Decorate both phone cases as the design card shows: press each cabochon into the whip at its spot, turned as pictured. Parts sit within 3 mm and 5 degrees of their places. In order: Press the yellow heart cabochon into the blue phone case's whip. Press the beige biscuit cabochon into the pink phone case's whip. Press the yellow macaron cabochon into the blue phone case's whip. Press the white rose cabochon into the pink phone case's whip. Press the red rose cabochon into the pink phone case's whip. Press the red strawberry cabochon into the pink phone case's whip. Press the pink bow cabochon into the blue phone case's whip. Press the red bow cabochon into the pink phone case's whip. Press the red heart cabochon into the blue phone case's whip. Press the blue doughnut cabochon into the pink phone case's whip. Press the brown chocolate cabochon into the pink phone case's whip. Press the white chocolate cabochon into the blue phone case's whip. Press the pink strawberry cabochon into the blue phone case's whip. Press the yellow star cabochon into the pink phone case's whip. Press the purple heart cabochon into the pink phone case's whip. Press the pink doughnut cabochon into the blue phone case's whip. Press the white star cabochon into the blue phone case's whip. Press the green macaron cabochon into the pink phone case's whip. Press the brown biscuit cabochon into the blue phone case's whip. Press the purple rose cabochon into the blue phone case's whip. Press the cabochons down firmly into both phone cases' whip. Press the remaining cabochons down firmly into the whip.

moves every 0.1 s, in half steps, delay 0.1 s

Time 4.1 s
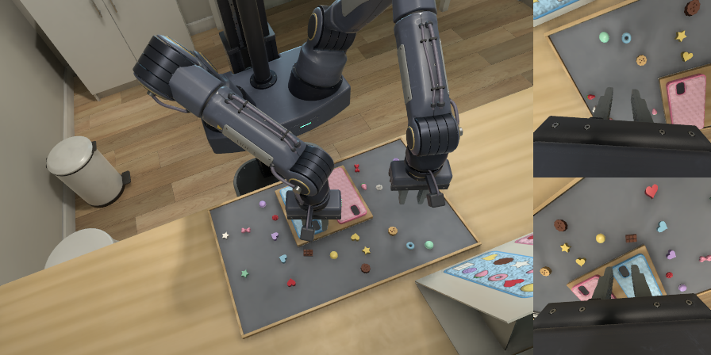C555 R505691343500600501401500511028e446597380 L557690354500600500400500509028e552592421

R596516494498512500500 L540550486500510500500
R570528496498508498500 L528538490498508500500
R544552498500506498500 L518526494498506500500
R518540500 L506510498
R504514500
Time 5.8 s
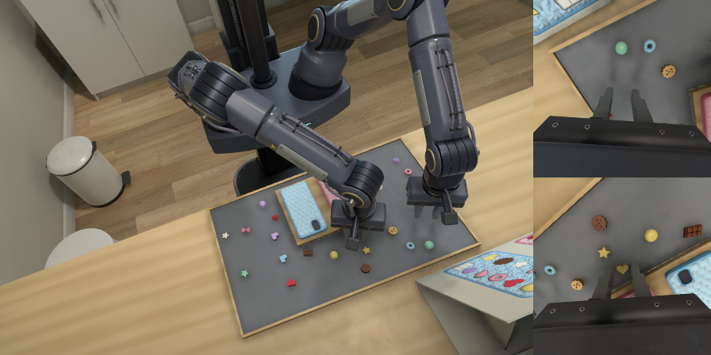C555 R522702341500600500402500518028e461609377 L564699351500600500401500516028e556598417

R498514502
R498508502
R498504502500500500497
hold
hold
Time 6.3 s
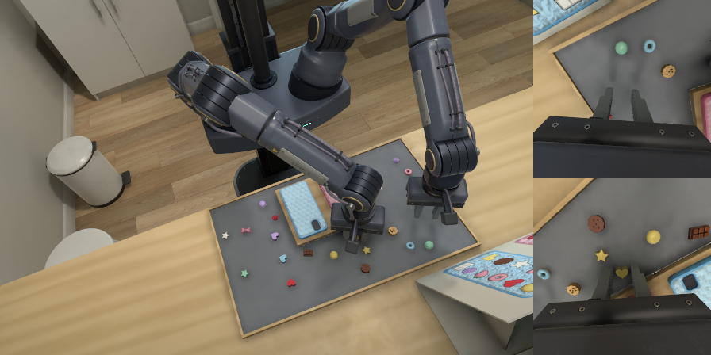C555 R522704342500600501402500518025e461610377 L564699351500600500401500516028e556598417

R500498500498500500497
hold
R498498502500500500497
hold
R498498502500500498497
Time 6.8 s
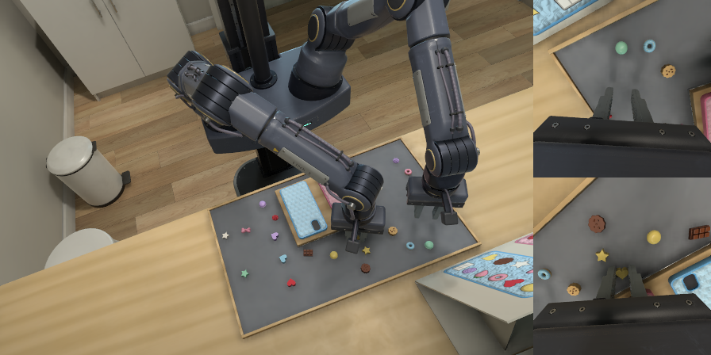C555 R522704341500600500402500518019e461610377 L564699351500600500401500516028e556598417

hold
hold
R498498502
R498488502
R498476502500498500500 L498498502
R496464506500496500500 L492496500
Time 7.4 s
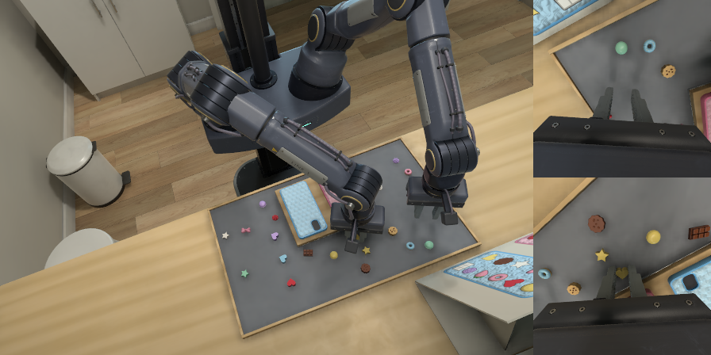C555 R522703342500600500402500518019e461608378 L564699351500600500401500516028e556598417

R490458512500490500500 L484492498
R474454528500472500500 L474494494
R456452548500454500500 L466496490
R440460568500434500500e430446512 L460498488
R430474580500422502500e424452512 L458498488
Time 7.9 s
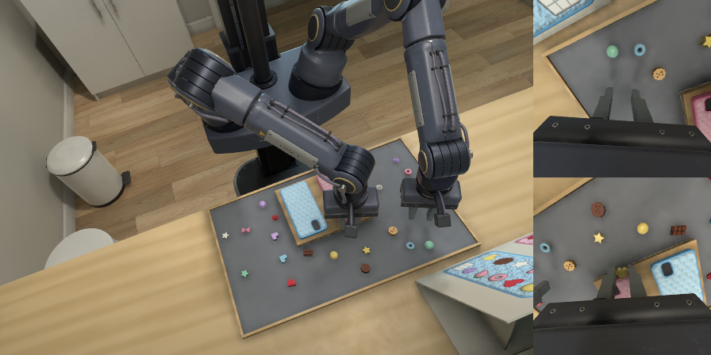C555 R516692349501600500400501493019e450597381 L558698349500600500401500516028e553598416

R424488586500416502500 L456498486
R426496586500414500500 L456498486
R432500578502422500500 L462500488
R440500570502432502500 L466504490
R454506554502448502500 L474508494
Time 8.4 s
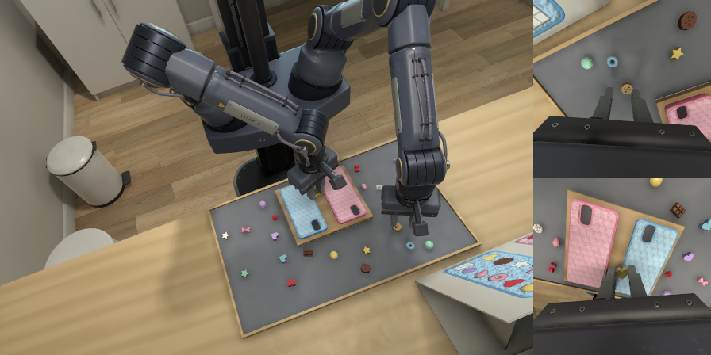C555 R497690370500600500431500428019e432587386 L547698345500600500401500516028e547599412

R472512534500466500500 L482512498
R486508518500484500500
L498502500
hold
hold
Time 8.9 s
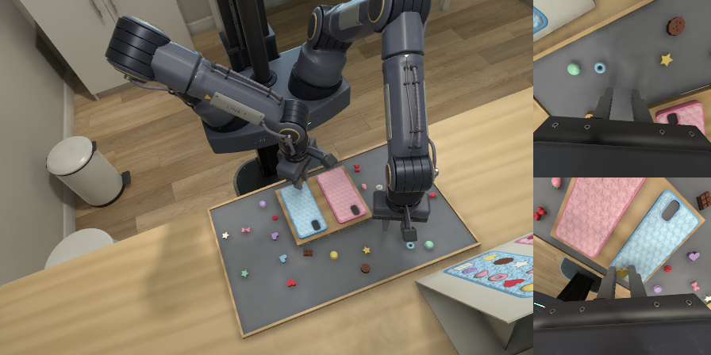C555 R492691376500600500448500414019e429586387 L544700344500600500401500516028e546599411

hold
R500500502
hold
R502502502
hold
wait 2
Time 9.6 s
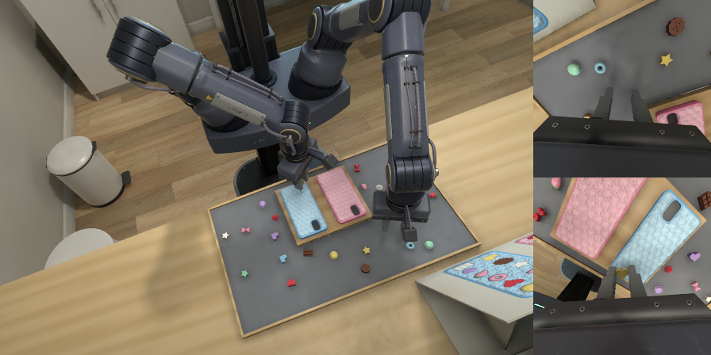C555 R492692376500600500448500415019e430586387 L544700344500600500401500516028e546599411

L534496532
L570492562500502500500
L588496576
L580504570500504500500
R498506500500496500500 L548512544
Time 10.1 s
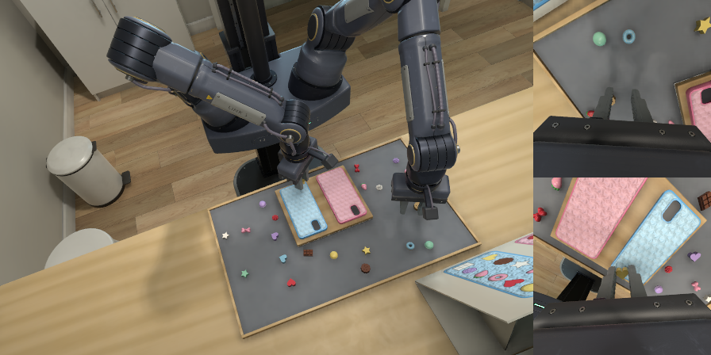C555 R492692376500600500448500415019e430586387 L560700358500600500402500518028e555594421

R496516500500492500500 L516516516
R496520500500492500500 L498518502
R498516500 L498512500
R500512502 L500508502
R500508502500500500506 L500504502500500500497
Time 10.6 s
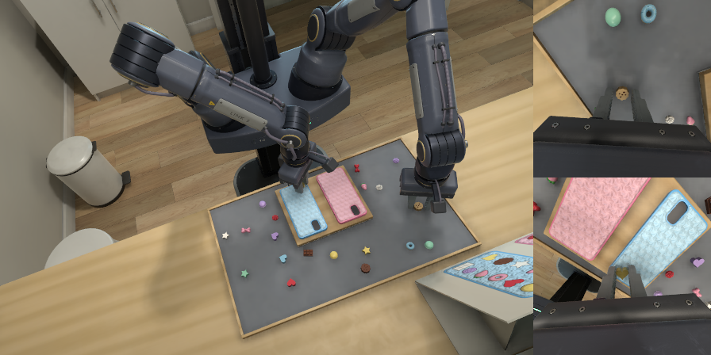C555 R492696376500600500452500412019e431588385 L562704360500600500402500518028e557595420

R500504502
hold
hold
L498498502500500500497
L498498502
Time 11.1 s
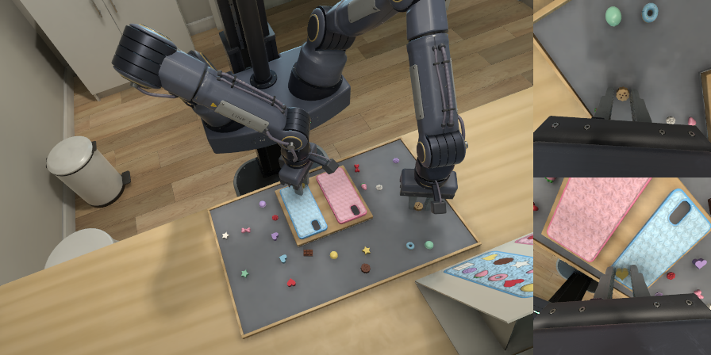C555 R492697376500600500452500412025e432589384 L563704360500600500402500518022e557595420

L498498502500500500497
hold
L500500502500500500497
hold
R498498502 L498496500
R498488502 L498486500
R500476502 L498476502
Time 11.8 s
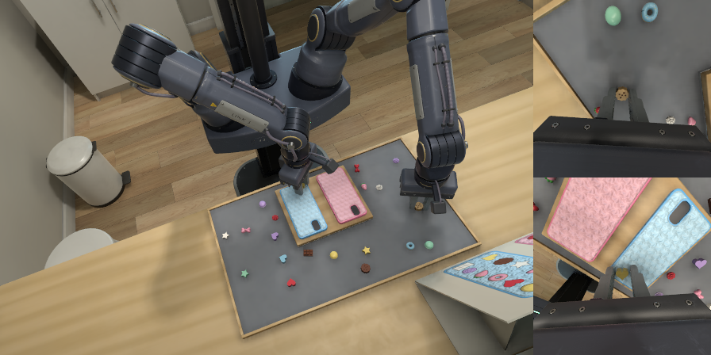C555 R492696376500600500452500412025e431588385 L562704360500600501402500518020e557595421

R500466498 L494466504
R504462488500502500500 L486460510500502500500
R512474466500506500500 L462456522500510500500
R522490440500510500500 L436452536500518500500
R528502416500512500500e522538462 L408460548500524500500
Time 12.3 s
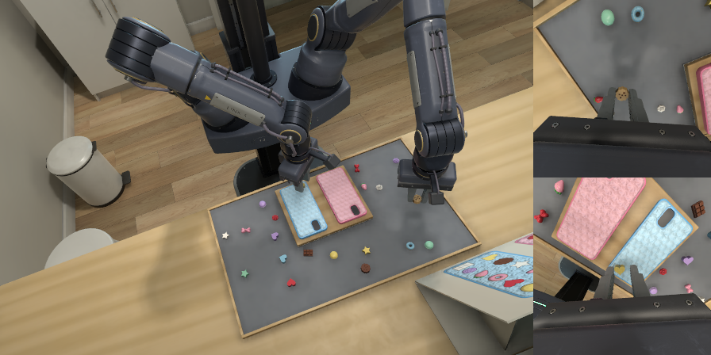C555 R494689371500600500449500414025e431588385 L557694363500600500403500523020e554588427

R534504400500514500500e528548456 L392470558500528500500
R538512392500514500500 L384484562500530500500
R540518392498516500500 L384494564500532500500
R536514400498514500500 L394500560500528500500
R532510412498512500500 L406502554502524500500
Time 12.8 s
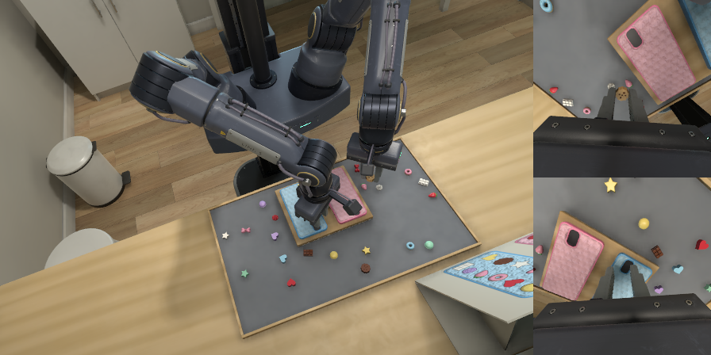C555 R504692344500600501439501421025e441602374 L529689378500600500412501547020e545579435

R522530436498510500500 L432508540502518500500
R516552458 L454512526500512502500
R506542482498502498500 L478508512500506502500
hold
hold
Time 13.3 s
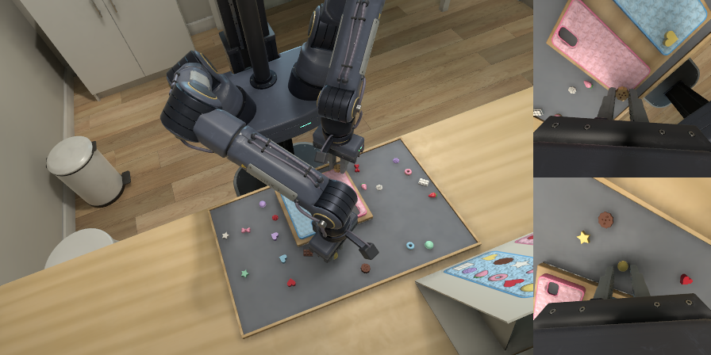C555 R508700332500600501434501425025e447611370 L516691385500600500418500558020e541578435

R500498502
hold
hold
R500506502 L500508502
R500514502 L500518502
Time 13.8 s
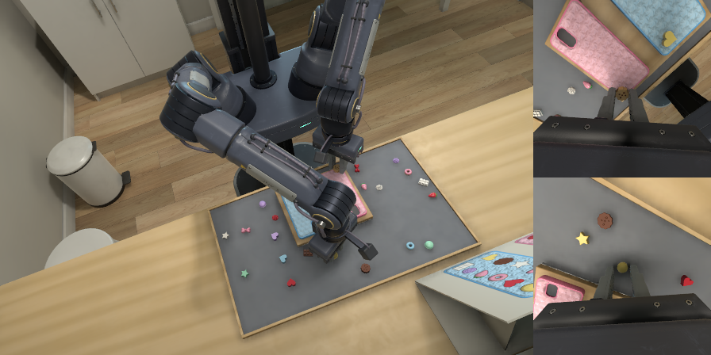C555 R508701332500600500434500425025e447611370 L516692385500600500418500558020e541578435

R500518500 L500520502
R498514502 L500516502
R498508502 L500512502
R498504502500500500497 L500508502500498500505
L500504502
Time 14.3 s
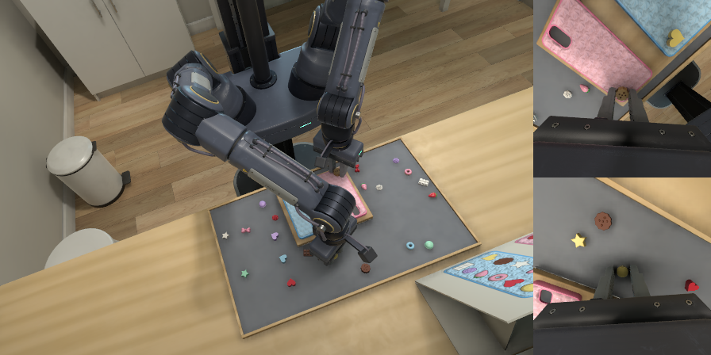C555 R508704332500600500434500425025e447613369 L516696385500600500418500557020e541580432

hold
hold
hold
R500498502500500500497 L498500502
hold
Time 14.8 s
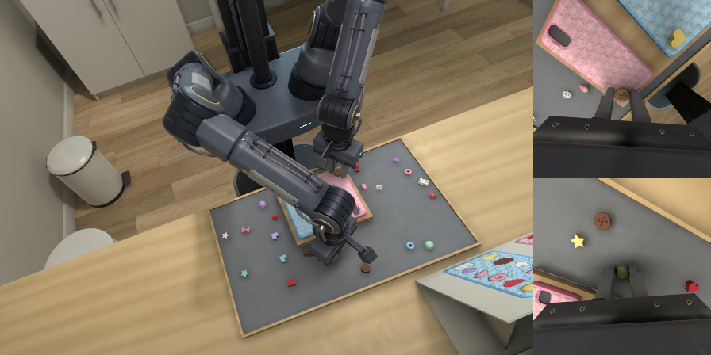C555 R508704331500600501434501425019e447613369 L516697385500600500418500557025e541580432

R500498502500500500497
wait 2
R500496502 L500496502
R500486502 L500486502
R498476502 L500476502
R496466504498504500500 L504468500
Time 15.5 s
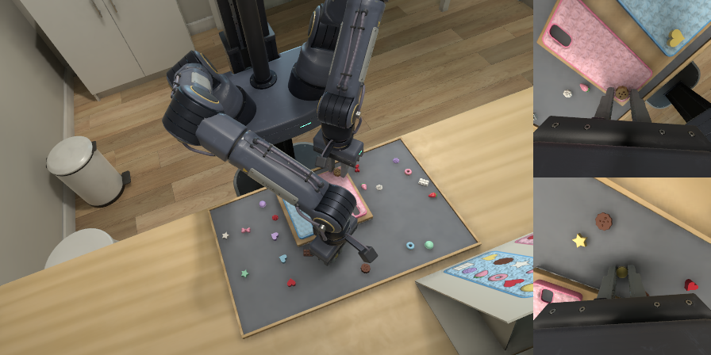C555 R508702332500600501434501425018e447612370 L516694385500600500418500557025e541579433

R490460510500510500500 L514470496
R472454526500526500500e468460516 L542488486
R454452542500542500500e452444524 L572508476
R442466554500552500500 L592512470
R438482558500556500500 L596510468500502500500
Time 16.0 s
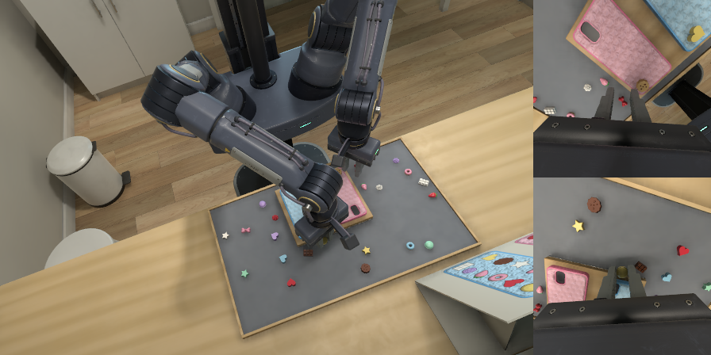C555 R500692339500600500416500446018e438600375 L529692380500600500418500557025e547580435

R448494548502546500500 L580530474
R464502532502532500500 L552552482
R482504514 L524542492
R494502506500504502500 L508514498
L500498502498500498500
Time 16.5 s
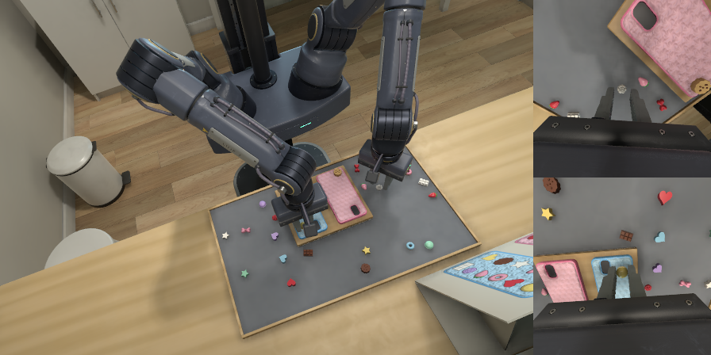C555 R492692346500600500405500468018e433593380 L542700376500600501418499558025e553585430

R500498502500500500500
hold
R500500502 L498500502
R500506502 L498506502500498500500
R500514502 L498514500500496500500
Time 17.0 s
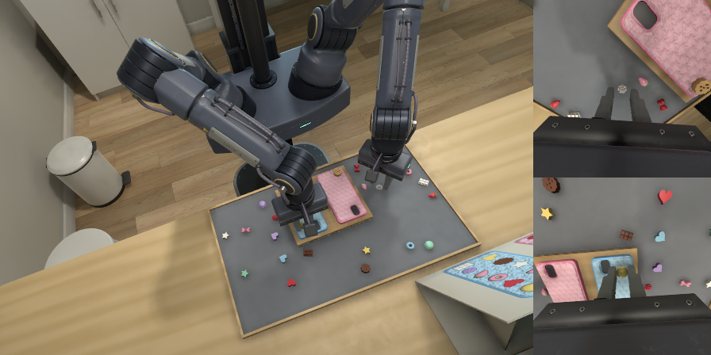C555 R492692346500600500405500468018e433593380 L542701376500600500418500557025e552585429

R498518502 L498516500
R498518502 L498514502
R498514502 L500508502
R500510502500500500506 L500506502500500500497
hold
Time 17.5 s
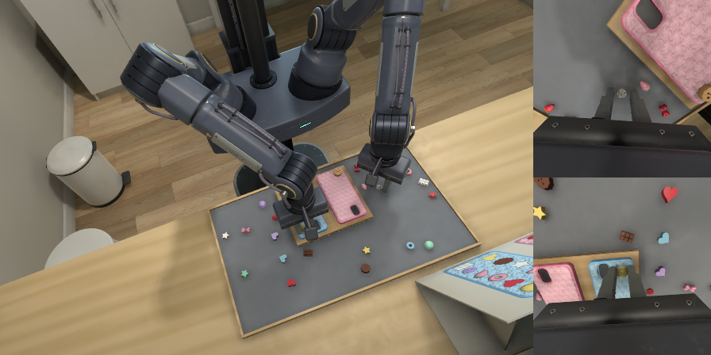C555 R492696346500600500405500468018e434595379 L542704376500600500417500556025e552587427

hold
L500498502500500500497
hold
L498498502500500500497
hold
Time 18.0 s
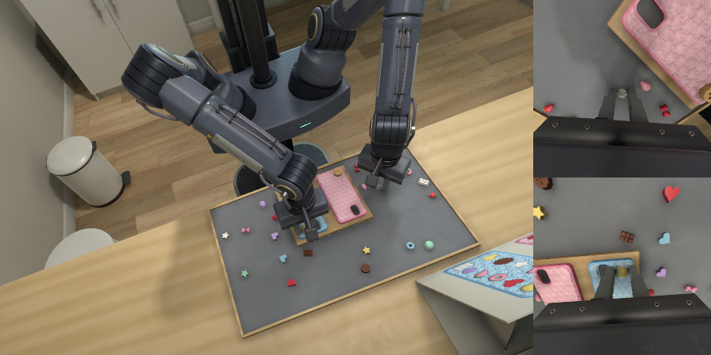C555 R492697346500600500405500468024e435595379 L542704376500600500417500556016e552587427

L498498500500500500497
hold
L500500502
R498496502 L500498502
R498486502 L500488502
R498476502 L498474502
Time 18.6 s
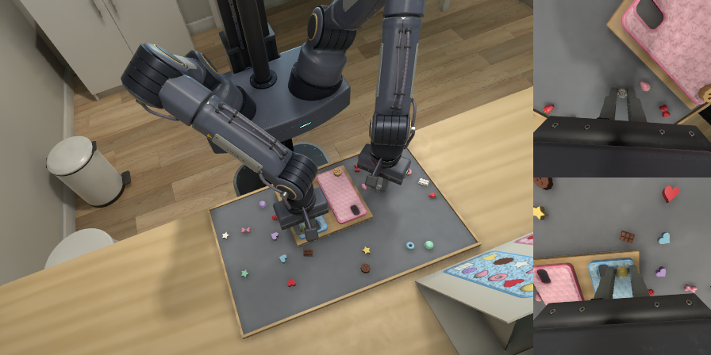C555 R492696346500600500405500468024e434595379 L542704376500600501417500556016e552587428

R498470502500502500500 L498464500498496500500
R496470504500506500500 L496460500500488500500
R490480508500516500500 L492456498500470500500
R482492514500526500500 L488456496500448500500
R474498518500536500500 L484466492500428500500
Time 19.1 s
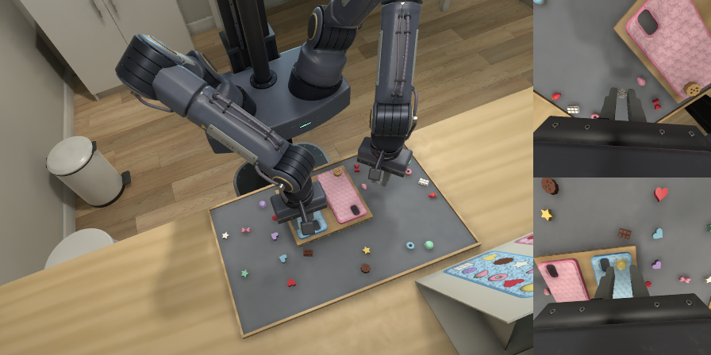C555 R490690347500600500403500476024e432591382 L540694375500600500410500543016e550582433

R470498522500544500500 L480478490500414500500
R470498522500546500500 L478492492500410500500
R470498524500548500500 L478498490500406500500
R468498524500550500500 L478498490500404500500
R468502524500548500500e484486518 L478498490500406500500
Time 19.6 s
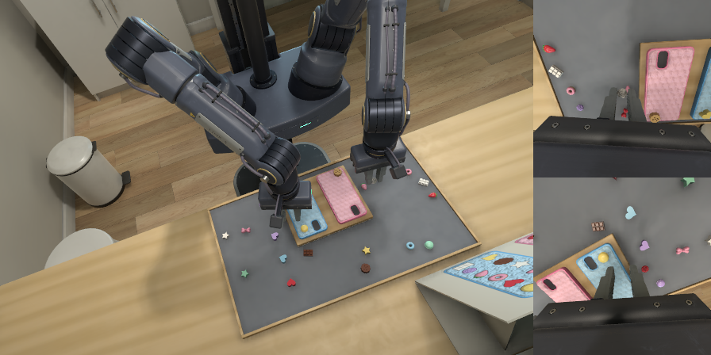C555 R483690353500600500401500516024e429585388 L535691372500600500406500465016e540580431

R470508524500546500500 L478498490500406500500
R470516522500546500500 L478498490500408500500
R472526522500544500500 L478498492500408500500
R474534520500538500500 L480500492500406500500
R480536516500528500500 L480500490500404500500
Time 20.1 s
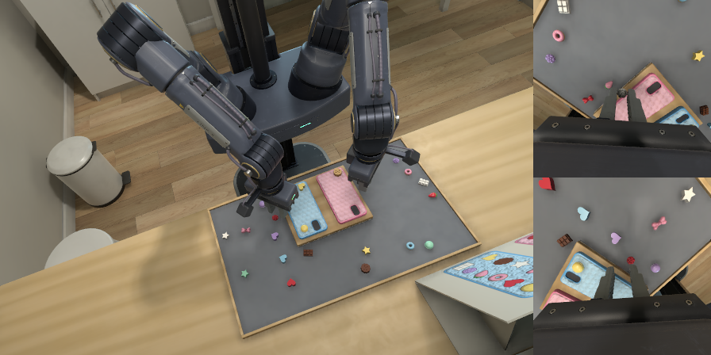C555 R475695358500600500417500555024e428583391 L530690370500600500464500407016e529580428

R488532510500518500500 L478500490500406500500
R494518506500510500500 L478498490498406500500
L478498490498406500500
L482498492500416500500
L484500492500424500500
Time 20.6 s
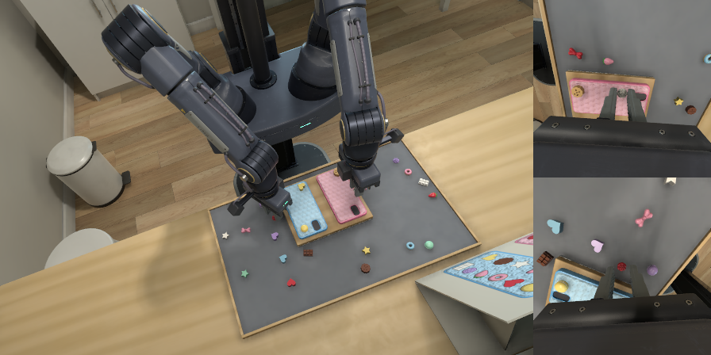C555 R473700360500600500424500565024e429584390 L524690367500600500547500412016e516581426

L488504494500444500500
L490504498500462500500
L496502500500482500500
R500500502
hold
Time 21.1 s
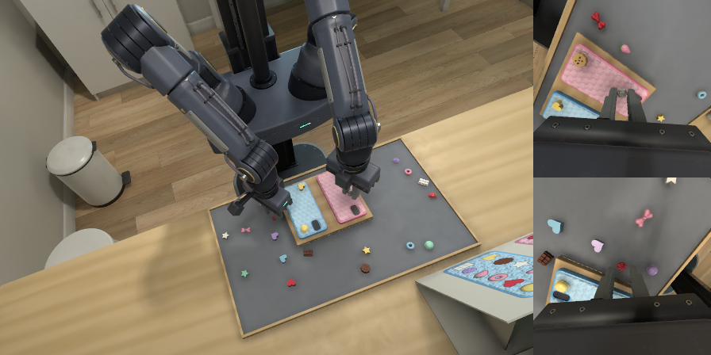C555 R473700360501600500424500565024e429584390 L522691365500600500576500435016e511582425

L500500502
hold
hold
L502500504
hold
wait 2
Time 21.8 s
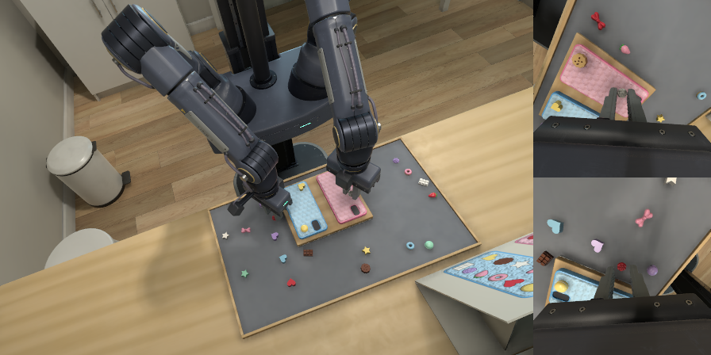C555 R473700360500600500424500565024e429584390 L522692365500600500576500435016e511582425

R500506502 L500508502500498500500
R500514502 L498516500
R500518502 L498520500
R500514502 L500516500
R500510502 L500512502
R500504502500502500497 L500508504500500500506
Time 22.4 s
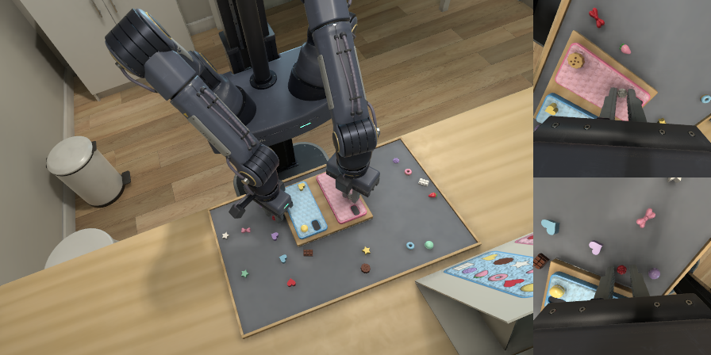C555 R473704360500600500424500565024e431585388 L522696365500600500576500436016e511584422

R500500500 L500504502
hold
hold
hold
R500500502498500500497
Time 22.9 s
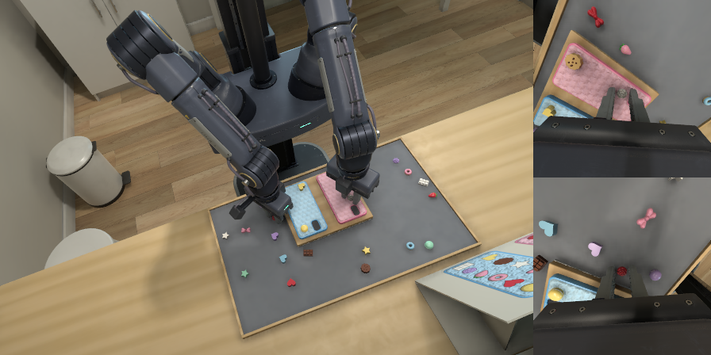C555 R473704360500600501424500565021e431585388 L522697365500600500576500436022e511585422

hold
R500498502500500500497
hold
R500498502500500500497
hold
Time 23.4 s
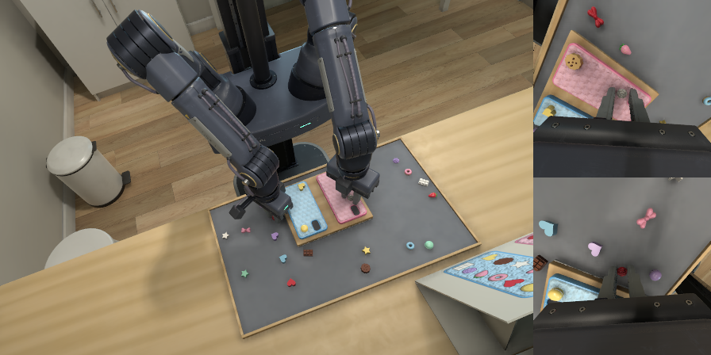C555 R473704360501600500424500565016e431585388 L522697365500600500576500436022e511585422

hold
R500496502 L500498502
R500488502 L500488502
R502476502500498500500 L500476504
R504466504500496500500 L504464504498502500500
R508460508500488500500 L512462502500506500500
R522454518500466500500 L532474502500514500500
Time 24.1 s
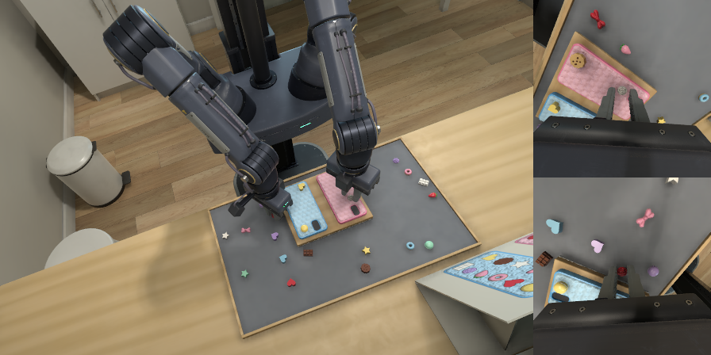C555 R473699360501600500423500564016e429583392 L522691365500600500576500435022e512582425

R538452528500442500500 L556488504500524500500
R554462538500420500500 L580498506500534500500
R562478544500406502500e512508488 L592500506500540500500
R568490548500398502500 L598502504500544500500
R568496548500396500500 L600506506500544500500
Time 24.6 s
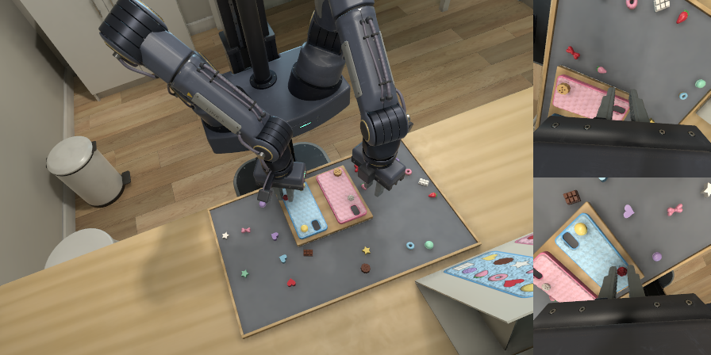C555 R486690368500600500400500503016e430583392 L540689366500600500555500416022e526582425

R566498548500398498500 L598520506500544500500
R566498548500398498500 L598536506500544500500
R562498544500404500500 L590540506498540500500
R554500540500416500500 L578536506498534500500
R538506532500438500500e526524480 L558526504500526498500
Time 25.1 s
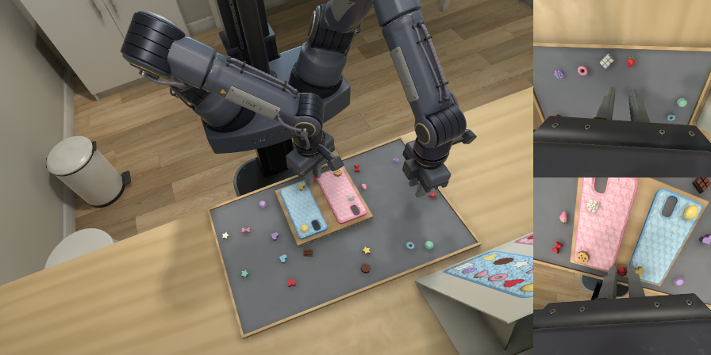C555 R503690380500600500436500423016e439588387 L566697367499600500520500402022e543588421

R524510518500462500500 L536518502500518498500
R510508508500482500500 L516508500
hold
hold
hold
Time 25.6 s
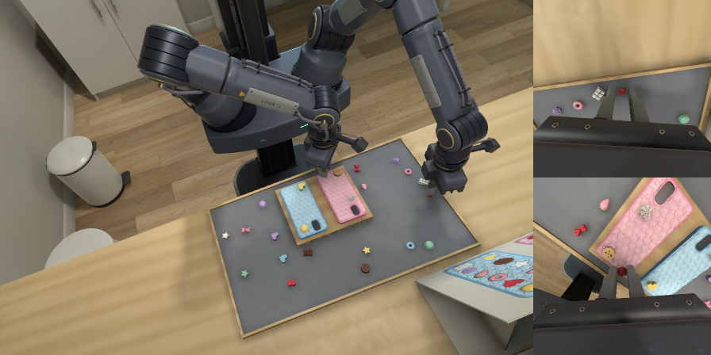C555 R508691383500600500457500410016e442590385 L573700367500600500509500400022e546590420

L498498502
hold
L498496502
R496498500 L496496502
hold
hold
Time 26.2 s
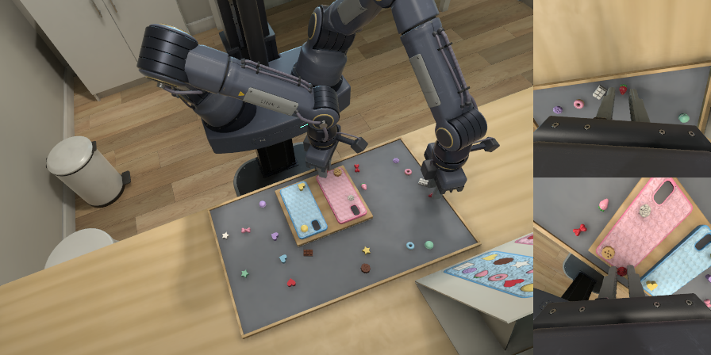C555 R507691383500600500457500410016e442590385 L572700367500600500509500400022e546590421

hold
R500508502 L498506500500502500500
R500516502 L498514500
R498520502500498500500 L500518500
R498518502 L500514502
R498514502 L500508502
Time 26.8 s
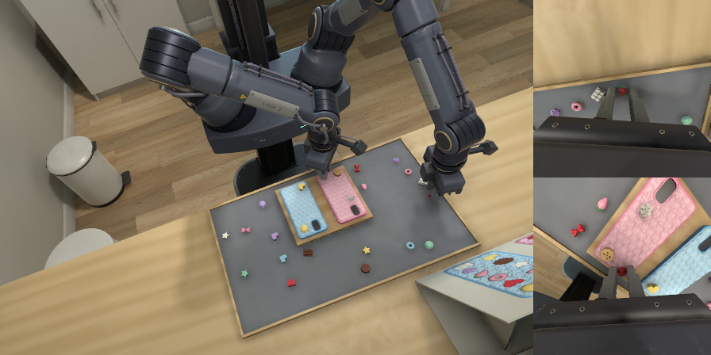C555 R507695383500600500457500410016e443592384 L572703367500600500508500400022e547591419

R498508502500500500506 L498504502500500500497
hold
hold
hold
L500498500500500500497
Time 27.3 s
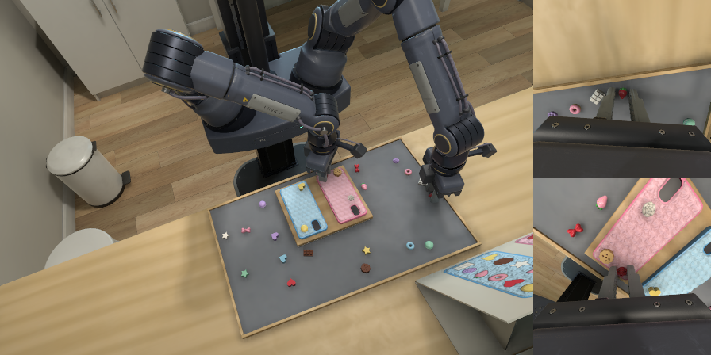C555 R507696383500600500457500410020e444592383 L572704367500600500508500400019e547592419

hold
R500500502 L498500502500500500497
hold
L498498502500500500497
hold
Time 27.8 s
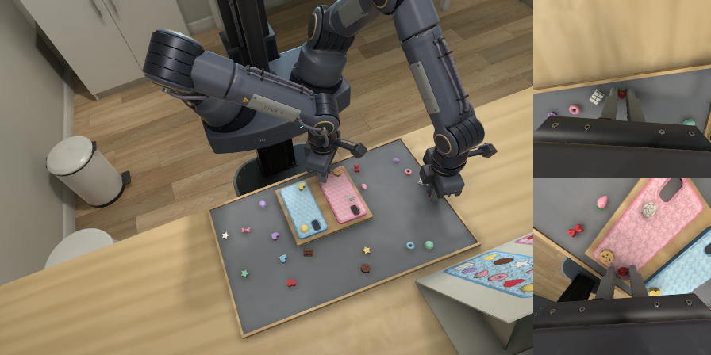C555 R508696383500600500457500410022e444592383 L572704367500600500508500400013e547592418

R498496502
R498486502 L498488502
R498476500 L498474502
R494466498500504500500 L494464502498502500500
R486462494500508500511 L488460502500506500500
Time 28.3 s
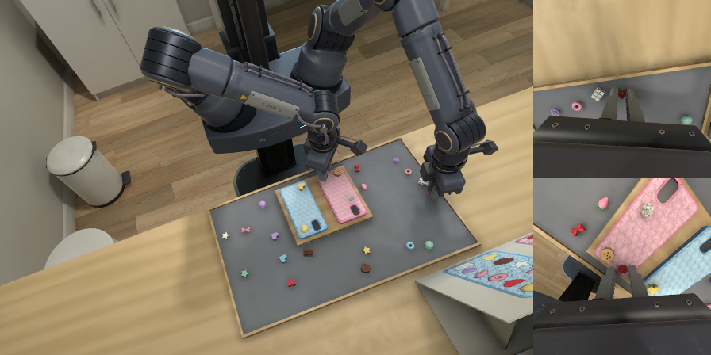C555 R507692383500600500457500410022e442590385 L572700367500600500508500400012e546590421

R464472482500520500500 L466456504500514500500
R440486468500536500500 L442452506500524500500
R416494452500550500500 L416460508500536500500
R400498444500560500500 L404472510500542500500
R394502438500564500500e430486516 L396484510500546500500
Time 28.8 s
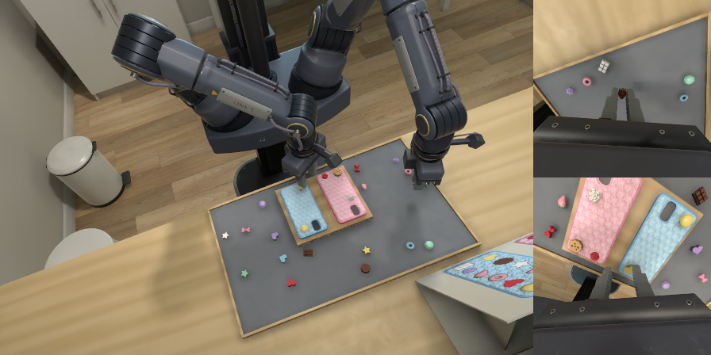C555 R491688373500600500428500430033e428585389 L556690368500600500483500401012e540582428

R394508440500566500500e436490512 L396492510500546500500
R392516438500566500500 L396498510500546500500
R394524440500564500500 L400500510500544500500
R404538444500558502500 L406502510500540500500
R416546452498552502500 L416502510500536500500
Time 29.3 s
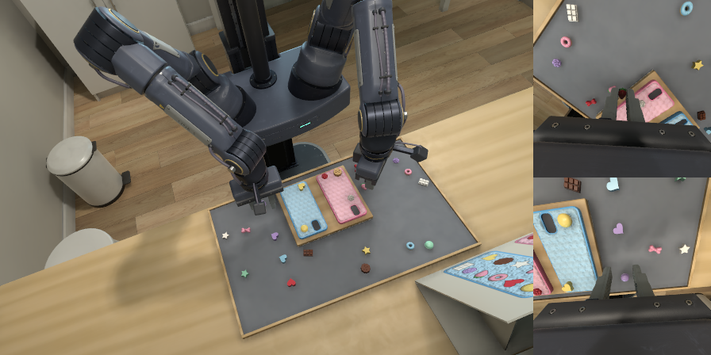C555 R463694357500600501402501482033e415584391 L530689371500600500445500416012e532579430

R438538464498538500500 L440508508502526500500
R458522478498524500500 L460510506500518500500
R480510490498512500500 L482508504
L494502504500502502500
hold
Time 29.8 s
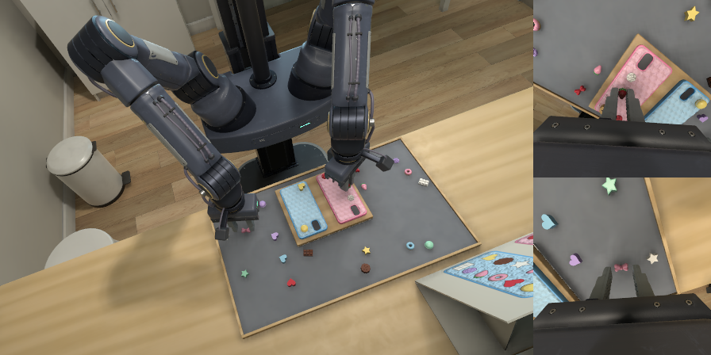C555 R453700352501600500400501502033e413585389 L520691372500600500434500425012e528579429

hold
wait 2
R502498502 L502500500
R504496502 L504500500
hold
hold
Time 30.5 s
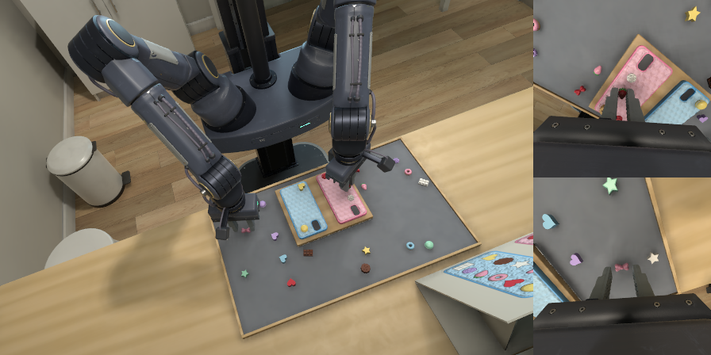C555 R454700352500600500400500502033e413585389 L520692371500600500434500425012e529579428

hold
R500508502 L500506504
R500516502500498500500 L500516504
R500518502 L502520502
R500514502 L500518502
R500508504 L500512502
